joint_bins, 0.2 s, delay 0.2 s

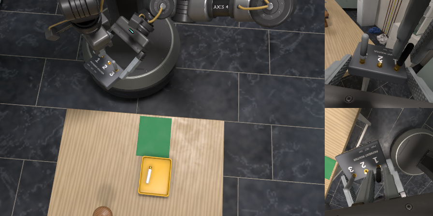R joints 124 -11 -124 98 -45 28 -112, 459 42 183, 0 0 -100, -75 -66 0, 16. L joints 71 39 -122 136 42 -53 -130, 475 69 136, 71 -60 -38, -65 -76 0, 100. Torso joints 715. Camera 838 244 910, -30 -2 -95, -8 100 0

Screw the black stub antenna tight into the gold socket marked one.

127 128 129 127 127 128 132 0 128 128 128 128 128 128 128 208 128
